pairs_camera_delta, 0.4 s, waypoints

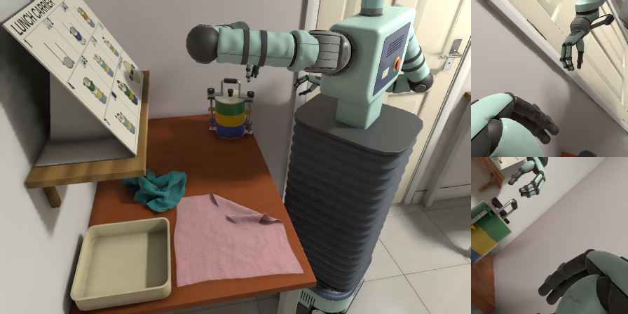R 278 -292 1467, -72 52 45, -69 -62 -38, 22, tips 13 22 105, 18 56 106, 4 56 105. L 61 -302 1253, -1 81 59, -49 51 -71, 33, tips 13 -16 105, 18 -62 106, 3 -62 105. Base. Camera 753, 1 -80 -59

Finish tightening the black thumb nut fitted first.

R: position x=+0 y=+0 z=+0 grip=-1 thumb thumb_x=+0 thumb_y=+0 thumb_z=+0 index index_x=-1 index_y=+0 index_z=-1 middle middle_x=+0 middle_y=+0 middle_z=+0 | L: position x=-17 y=-48 z=-31 rotation rx=+0.0 ry=-8.2 rz=-6.4 grip=+1 thumb thumb_x=+0 thumb_y=+0 thumb_z=+0 index index_x=+0 index_y=+0 index_z=+0 middle middle_x=+0 middle_y=-1 middle_z=+0
